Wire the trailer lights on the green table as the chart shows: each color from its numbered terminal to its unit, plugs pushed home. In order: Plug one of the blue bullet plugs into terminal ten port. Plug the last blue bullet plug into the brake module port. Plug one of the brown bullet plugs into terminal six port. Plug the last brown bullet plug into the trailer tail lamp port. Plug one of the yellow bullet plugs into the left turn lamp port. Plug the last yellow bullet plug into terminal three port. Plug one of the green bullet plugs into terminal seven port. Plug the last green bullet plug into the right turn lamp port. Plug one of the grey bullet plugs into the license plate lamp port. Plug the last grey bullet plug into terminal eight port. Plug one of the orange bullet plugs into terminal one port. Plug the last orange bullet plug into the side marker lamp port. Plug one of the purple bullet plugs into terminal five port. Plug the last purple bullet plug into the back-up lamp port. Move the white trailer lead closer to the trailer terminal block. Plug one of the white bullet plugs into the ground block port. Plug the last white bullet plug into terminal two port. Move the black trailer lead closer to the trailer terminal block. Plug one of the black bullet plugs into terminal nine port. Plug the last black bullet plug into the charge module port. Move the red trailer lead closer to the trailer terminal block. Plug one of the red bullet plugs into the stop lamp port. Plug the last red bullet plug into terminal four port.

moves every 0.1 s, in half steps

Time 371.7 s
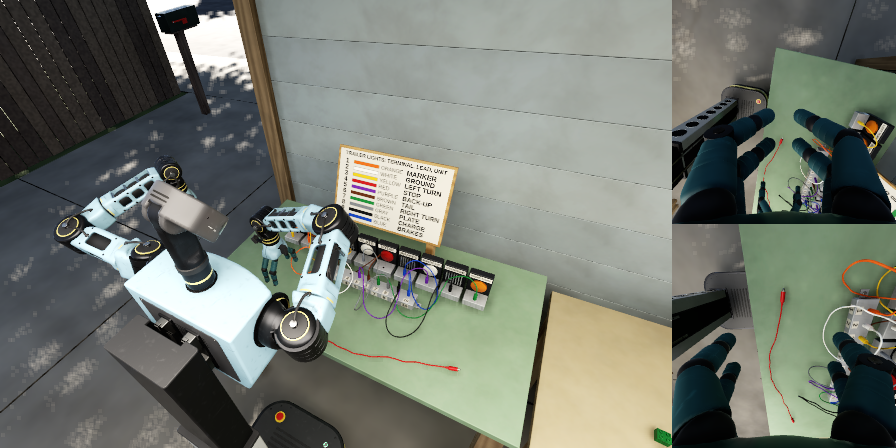C541 R432731456506600496551500586097t519444631i519557631m481557632r481443631e487651414 L357696484498600501533499594019t519518631i519483631m481482631r481517631e302659434

R537514499503542500500t500511500i500489500m500490500r500511500 L524520481509504515500
R544516500502546501500t500511500i500489500m500489500r500511500 L528522479509504518500
R547516499502550501500t500511500i500489500m500489500r500511500 L528524479509504518500
R545516498502550501500t500511500i500489500m500490500r500511500 L528526479509504518500
R545516498503550500500t500511500i500489500m500490500r500511500 L528526479509504518500
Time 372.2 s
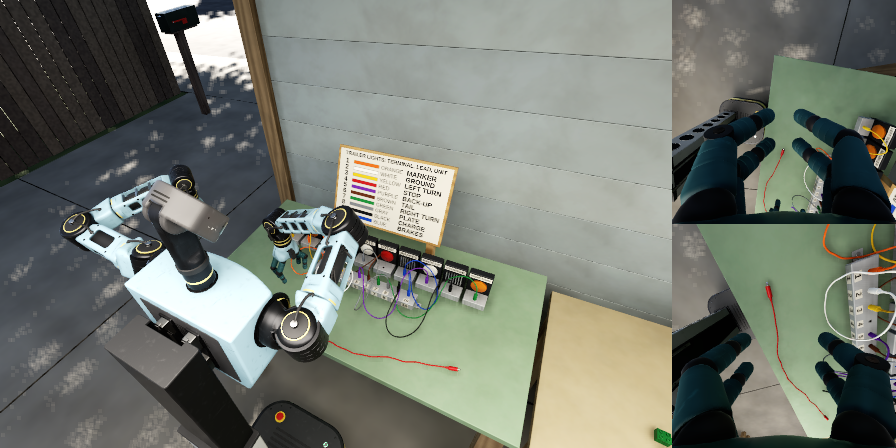C541 R441735456504600496577499564066t519460631i519542631m481543632r481458631e492651412 L362702481486599508536498593019t519518631i519483631m481482631r481517631e304660438

R545518498503548500500t500511500i500489500m500489500r500511500 L528526479509504518500
R545516498503548500500t500512500i500488500m500489500r500511500 L528524479509504518500
R547516497503548500500t500512500i500488500m500489500r500512500 L528524479509504518500
R547516497503550500500t500512500i500488500m500488500r500512500 L529526477509504518500
R547516497503550500500t500506500i500487500m500487500r500513500 L529526477509504518500
